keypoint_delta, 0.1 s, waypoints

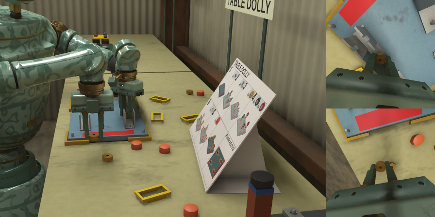R -185 426 1000, 0 100 0, 98 0 18, 27. L -114 455 1249, 0 100 0, -77 0 63, 29. Base. Camera 495, 1 33 94, 100 -2 0

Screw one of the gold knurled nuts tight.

R500500501510500501490500497 L500499499522499483478499519 B500500500
